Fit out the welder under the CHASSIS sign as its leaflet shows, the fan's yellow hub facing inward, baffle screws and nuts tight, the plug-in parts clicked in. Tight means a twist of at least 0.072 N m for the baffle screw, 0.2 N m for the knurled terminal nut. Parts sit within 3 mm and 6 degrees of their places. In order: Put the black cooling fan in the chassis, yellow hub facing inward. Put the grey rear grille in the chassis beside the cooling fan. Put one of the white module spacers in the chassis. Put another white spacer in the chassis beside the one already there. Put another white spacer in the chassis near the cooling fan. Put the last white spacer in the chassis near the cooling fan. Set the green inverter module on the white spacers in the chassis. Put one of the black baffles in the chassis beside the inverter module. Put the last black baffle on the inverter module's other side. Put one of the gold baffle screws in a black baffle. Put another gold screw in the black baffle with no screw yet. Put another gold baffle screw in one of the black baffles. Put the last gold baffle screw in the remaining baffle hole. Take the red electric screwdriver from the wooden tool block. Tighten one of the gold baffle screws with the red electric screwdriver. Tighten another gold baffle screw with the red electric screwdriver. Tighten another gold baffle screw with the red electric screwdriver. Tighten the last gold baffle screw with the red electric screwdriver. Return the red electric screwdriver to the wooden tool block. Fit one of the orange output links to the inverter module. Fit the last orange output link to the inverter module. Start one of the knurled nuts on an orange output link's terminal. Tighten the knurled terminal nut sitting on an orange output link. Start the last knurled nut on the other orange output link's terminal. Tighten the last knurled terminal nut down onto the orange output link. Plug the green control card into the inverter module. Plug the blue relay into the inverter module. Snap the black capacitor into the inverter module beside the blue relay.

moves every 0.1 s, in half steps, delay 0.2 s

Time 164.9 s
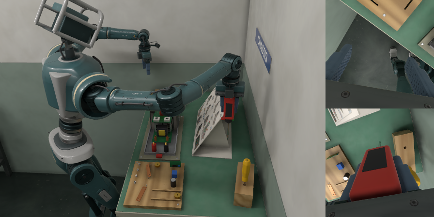C531 R558672541502600501597498475042e501631493 L466697698499600501529501404084e392635698

R443464581499498502500
R442488583
R441506587
R441516589e509492540
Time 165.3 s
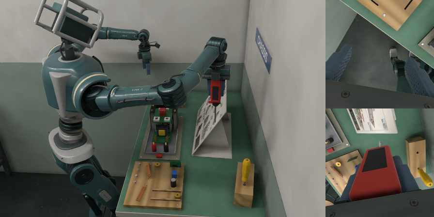C531 R546663559502600501597499476042e503627500 L466697698499600501529501404084e392635698

R441516589e509490546
R439514586e510492553
R439514586e508496557
R441516587e507496562
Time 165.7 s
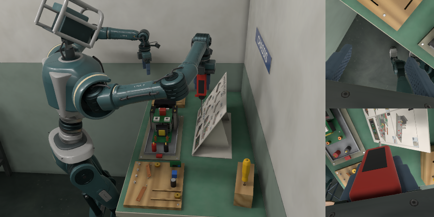C531 R533666578501600501597499476042e506626510 L466697698499600501529501404084e392635698

R441514589e505496568
R441514587e502498571
R441514587502498501500e498498572
R439516586e493496575
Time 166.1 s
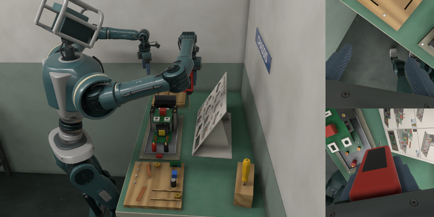C531 R520670597501600501597499476042e507625525 L466697698499600501529501404084e392635698

R443516581501500502500
R460524559
R480532532
R493522510
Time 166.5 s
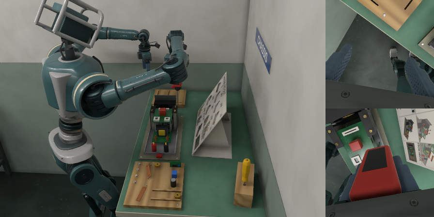C531 R508674615500600501597500476042e505626540 L466697699499600501529501404084e392635698

hold
R500498500
R500498500
R500502500
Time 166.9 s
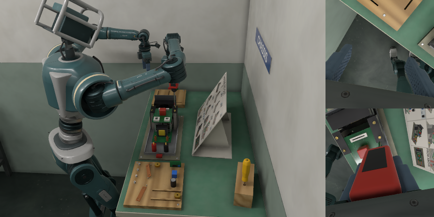C531 R506678617500600502597500476042e505627542 L466697698499600501529501404084e392635698

R499514502501500498500
R501528504
R501528504
R501522504502500501500
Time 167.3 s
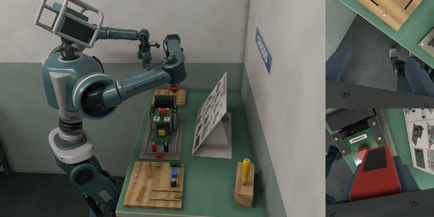C531 R506682618501600502597500476042e506628542 L466697698499600501529501404084e392635698

R499516502
R500514500
R500512500
R502518501
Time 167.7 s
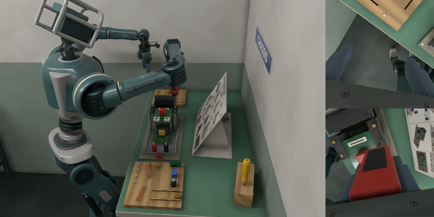C531 R506685618501600503597500476042e506630542 L466697698499600501529501404084e392635698

R502518501
hold
hold
hold
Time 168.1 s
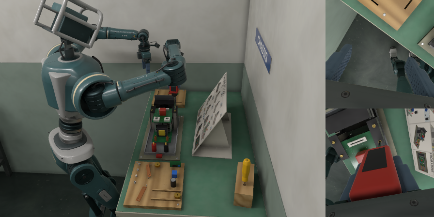C531 R506686618501600503597500476042e506631542 L466697698500600501529501404084e392635698

hold
hold
hold
hold
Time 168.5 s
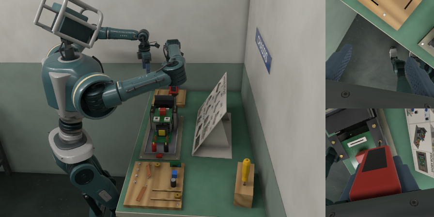C531 R506686618501600503597500476042e506631542 L466697698500600501529501404084e392635698

hold
hold
hold
hold
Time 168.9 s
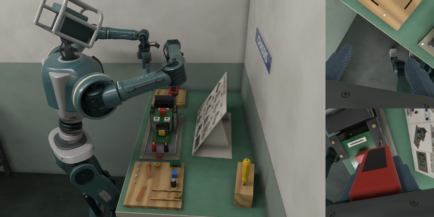C531 R506686618501600503597500476042e506631542 L466697698500600501529501404084e392635698

hold
hold
hold
hold
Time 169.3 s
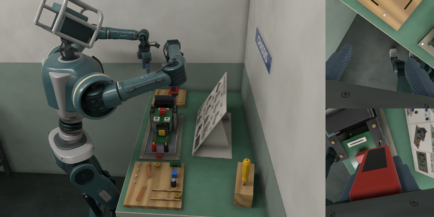C531 R506686618501600503597500476042e506631542 L466697698500600501529501404084e392635698

hold
hold
hold
hold
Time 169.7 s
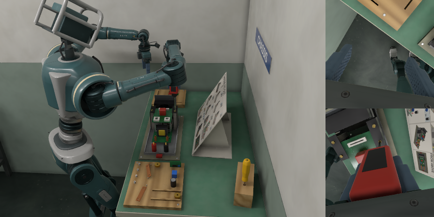C531 R506686618501600503597500476042e506631542 L466697698500600501529501404084e392635698

hold
hold
hold
hold
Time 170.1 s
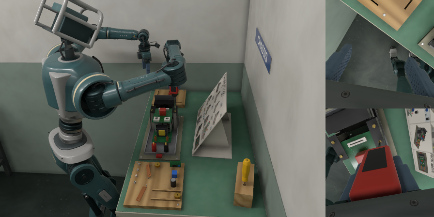C531 R506686618501600503597500476042e506631542 L466697698500600501529501404084e392635698

hold
hold
hold
hold
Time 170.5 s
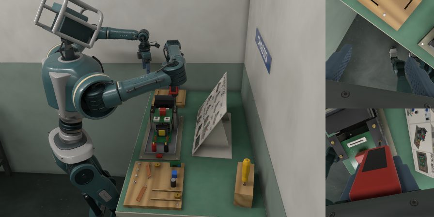C531 R506686618500600502597500476042e506631542 L466697698500600501529501404084e392635698

hold
hold
hold
hold
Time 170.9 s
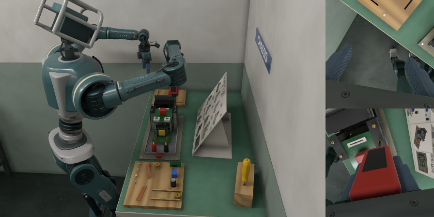C531 R506687618500600503597500477042e506631542 L466697698500600501529501404084e392635698

hold
hold
hold
hold
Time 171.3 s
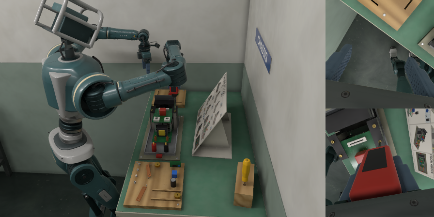C531 R506687618500600503598500479042e506631542 L466697698500600501529501404084e392635698

hold
R500488500
R501464504
R502440530
R503422555
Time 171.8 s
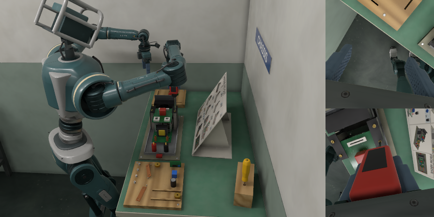C531 R506687618500600502598500478042e506631542 L467697699499600501529501404084e392635698

R493494496502500499500
R490558457
L505504497
hold
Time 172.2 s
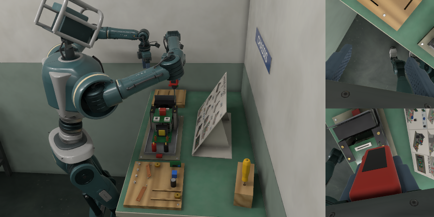C531 R505685619500600500598500478042e506631544 L465697699500600500529500404084e391635698

hold
R496488499
R501476496
R500464500
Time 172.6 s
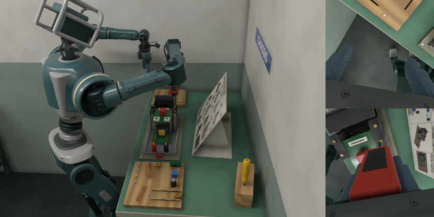C531 R506686619499600500598501478042e506631544 L466697699499600501529501404084e391635698

R499462502
R498474499
hold
hold
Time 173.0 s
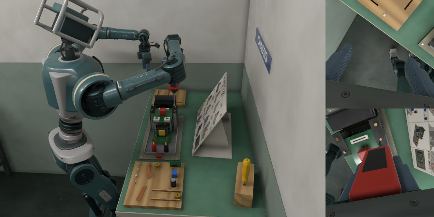C531 R506679619499600501598501478042e505628544 L466697699499600501529501404084e392635698

R500498500
R501496504
R502488528501502498500
R502482551502504499500
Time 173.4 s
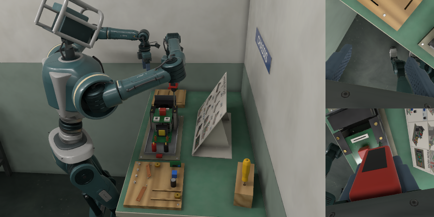C531 R506678619499600500598501478042e505628544 L466697698499600501529501404084e392635698

R500496550502502499500
R502512536503502497500
R503514518
hold
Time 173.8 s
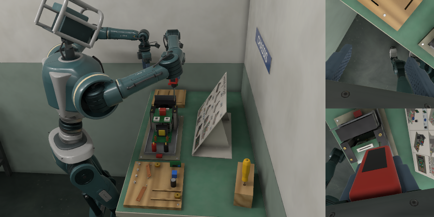C531 R507678629501600502597500476042e502628553 L466697699499600501529501404084e392635698

hold
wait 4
R499496498
hold
hold
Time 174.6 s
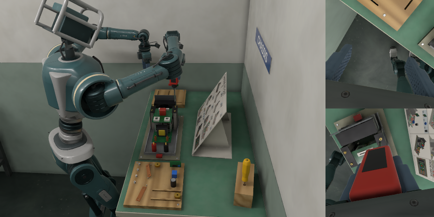C531 R507679629501600502597499476042e502628553 L466697699499600501529501404084e392635698

hold
R502514501
R506530502
R506530500499500502500
R504520501
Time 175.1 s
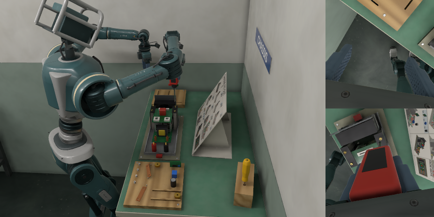C531 R507681629501600502597499476042e502630553 L466697698499600501529501404084e392635698

R500514500
R498514499
R501514498
R500520500
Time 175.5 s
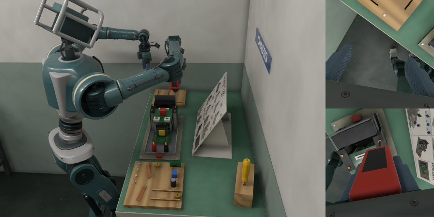C531 R508685629501600502597500476042e503632553 L466697698499600501529501404084e392635698

hold
R502522501
hold
hold
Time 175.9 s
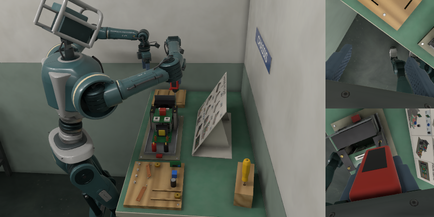C531 R508685629501600503597500476042e503632553 L466697698500600501529501404084e392635698

hold
hold
hold
hold
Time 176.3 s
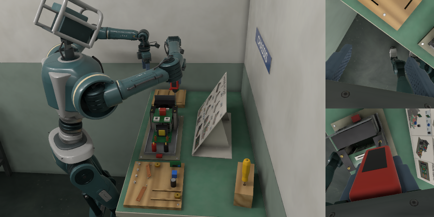C531 R508686629501600503597500476042e503632553 L466697698500600501529501404084e392635698

hold
hold
hold
hold
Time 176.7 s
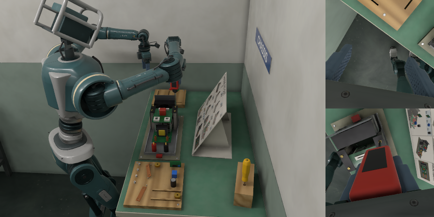C531 R508686629501600503597500476042e503632553 L466697698500600501529501404084e392635698

hold
R501518498500500500500
hold
hold
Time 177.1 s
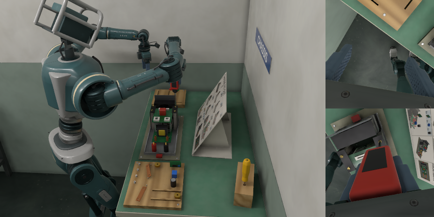C531 R508686629501600503597500476042e503632553 L466697698500600501529501404084e392635698

R502516501
hold
hold
hold
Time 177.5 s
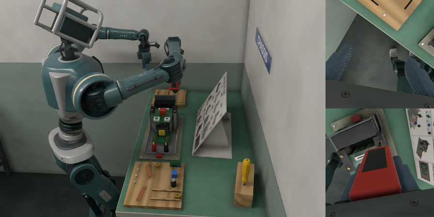C531 R508686629501600503597500476042e503632553 L466697698500600501529501404084e392635698

hold
hold
hold
hold
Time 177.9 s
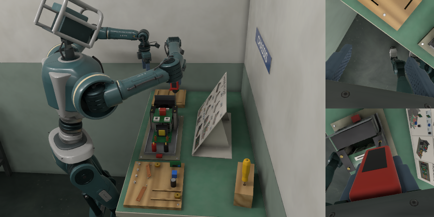C531 R508686629501600503597500476042e503632553 L466697698500600501529501404084e392635698

hold
hold
hold
hold
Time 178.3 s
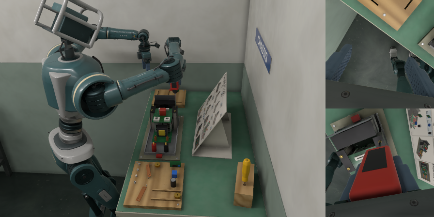C531 R508687629501600503597500476042e503632553 L466697698500600501529501404084e392635698

hold
hold
hold
hold
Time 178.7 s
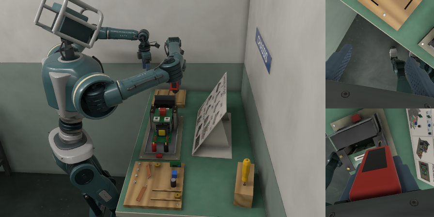C531 R508687629501600503597500477042e503632553 L466697698500600501529501404084e392635698

hold
hold
hold
hold
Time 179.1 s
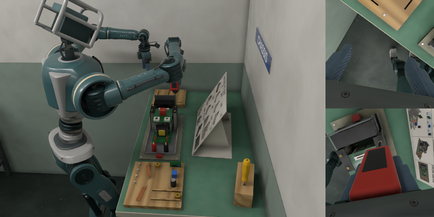C531 R508687629501600503598500478042e503632553 L466697698500600501529501404084e392635698

R500500500
R500486500
R500466500
R494448500
R466436503
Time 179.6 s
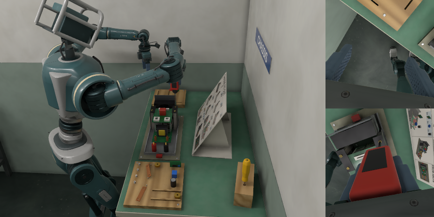C531 R508687629500600503597500478042e503632553 L467697699499600500529501404084e391635698

R432428505
R497504495500498500500
hold
hold
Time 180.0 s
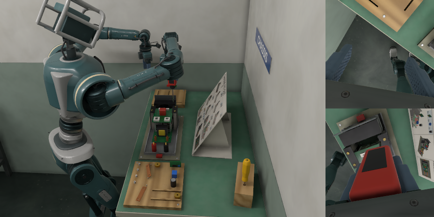C531 R500677630501600504597500477042e502629553 L466696698500600501529501404084e392635698

R502500499
hold
R498496499
R502488499
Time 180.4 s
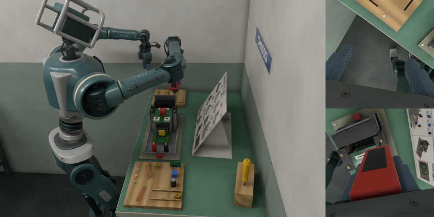C531 R506685629501600503597500477042e503632553 L466697698499600501529501404084e392635698

R500474500
R498460499
R498464499
hold
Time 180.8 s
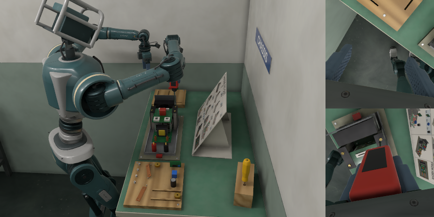C531 R507682629501600502597500477042e502629553 L466697698499600501529501404084e392635698

R500496500
hold
hold
R474496503
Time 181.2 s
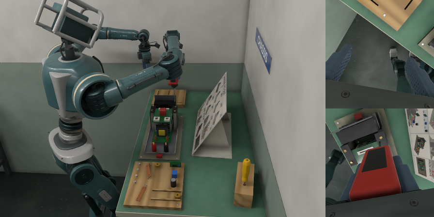C531 R506678629501600502597500478042e502628553 L466697698499600501529501404084e392635698

R446492505501502498500
R422488509
R410488509500502500500
R402488509500502500500
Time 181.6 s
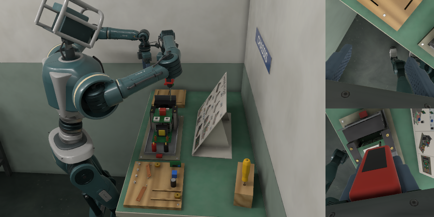C531 R497677630502600503597499477042e501627554 L466697698499600501529501404084e392635698

R406490508
R431506507
R465520504
R489518501
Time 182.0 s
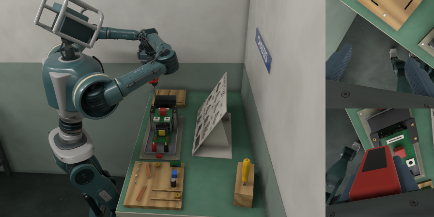C531 R478676632502600503597499476042e498625559 L466697699499600501529501404084e392635698

R498506499
hold
hold
R502514501
R506528502499502502500
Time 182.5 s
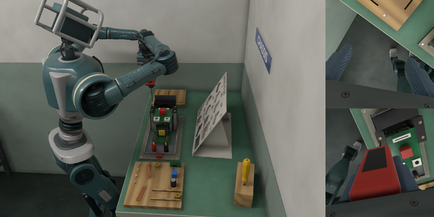C531 R476679632502600502597499476042e498626559 L466697698499600501529501404084e392635698

R506528502
R504518501502500501500
R500514500
R500512500
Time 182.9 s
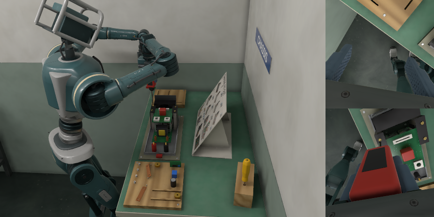C531 R477684632501600502597500475042e499629559 L466697699499600501529501404084e392635698

R500514500
R500520500
R502522501
hold
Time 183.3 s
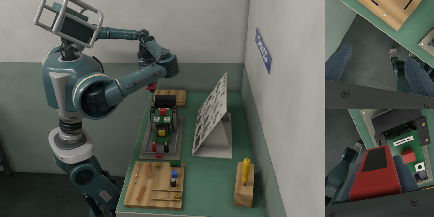C531 R477685632501600503597500475042e499629559 L466697698500600501529501404084e392635698

hold
hold
hold
hold
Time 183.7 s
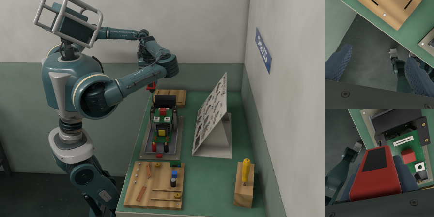C531 R477685632501600503597500475042e499630559 L466697698500600501529501404084e392635698

hold
hold
hold
hold
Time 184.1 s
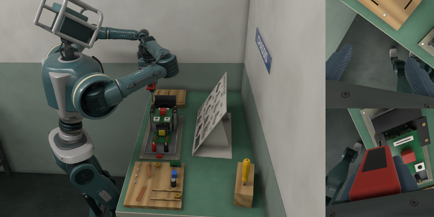C531 R477686632501600503597500475042e499630559 L466697698500600501529501404084e392635698

hold
hold
hold
hold
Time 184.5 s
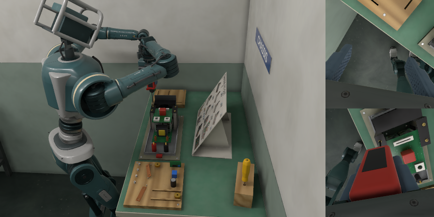C531 R477686632501600503597500475042e499630559 L466697698500600501529501404084e392635698

hold
hold
hold
hold
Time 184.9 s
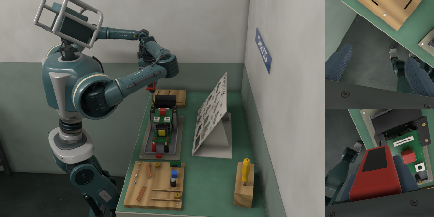C531 R477686632501600503597500475042e499630559 L466697698500600501529501404084e392635698

hold
hold
hold
hold
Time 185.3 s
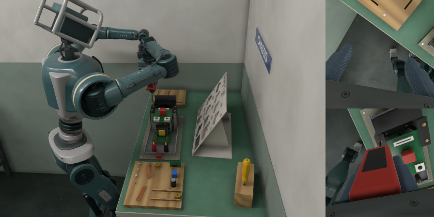C531 R477686632501600503597500475042e499630559 L466697698500600501529501404084e392635698

hold
hold
hold
R500512500
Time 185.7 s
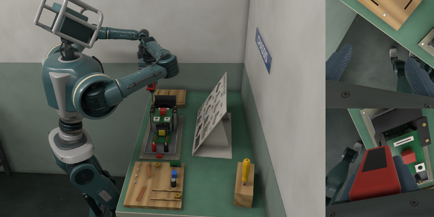C531 R477686632501600503597500475042e499630559 L466697698500600501529501404084e392635698

hold
hold
hold
hold
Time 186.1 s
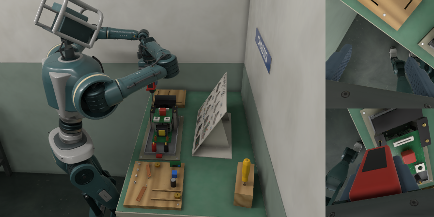C531 R477686632501600503597500476042e499630559 L466697698500600501529501404084e392635698

hold
hold
hold
hold
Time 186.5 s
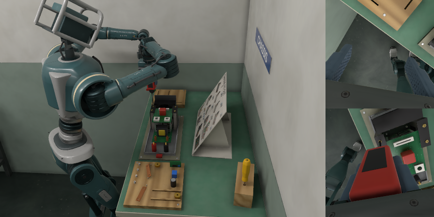C531 R477686632501600503597500478042e499630560 L466697698500600501529501404084e392635698

hold
R502504501499502502500
R502498501499500502500
R500496500
R500492500500500500500
